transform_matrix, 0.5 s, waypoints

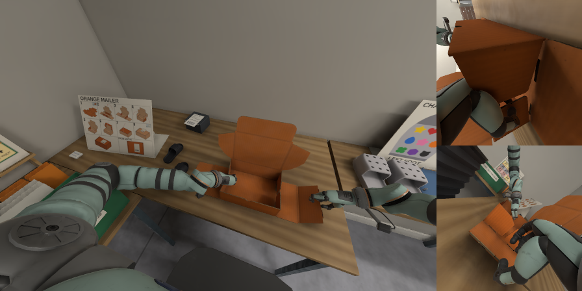R 437 -228 876, -1 37 -93, -2 93 37, 19, tips 14 18 91, 14 63 91, 5 36 63. L 468 115 854, 77 13 -62, -10 99 8, 0, tips 13 -30 91, 16 -41 92, 6 -39 51. Base. Camera 107 27 1425, 65 25 -71, 33 -94 -3
right matrix: -1.000 -0.017 -0.008 0.437 -0.019 0.928 0.373 -0.228 0.001 0.373 -0.928 0.876; gripper: 0.019; thumb: 0.014 0.018 0.091; index: 0.014 0.063 0.091; middle: 0.005 0.036 0.063
left matrix: -0.625 -0.105 0.774 0.468 -0.006 0.992 0.129 0.115 -0.781 0.077 -0.620 0.854; gripper: 0.000; thumb: 0.013 -0.030 0.091; index: 0.016 -0.041 0.092; middle: 0.006 -0.039 0.051
base: 0.000 0.000 0.000

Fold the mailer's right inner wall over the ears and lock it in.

right matrix: -1.000 -0.019 -0.009 0.438 -0.020 0.967 0.254 -0.243 0.004 0.254 -0.967 0.828; gripper: 0.020; thumb: 0.013 0.016 0.091; index: 0.014 0.062 0.091; middle: 0.005 0.037 0.063
left matrix: -0.631 -0.106 0.769 0.470 -0.009 0.992 0.130 0.117 -0.776 0.075 -0.627 0.847; thumb: 0.018 -0.052 0.075; index: 0.021 -0.024 0.076; middle: 0.006 -0.038 0.052
base: 0.001 0.001 0.000
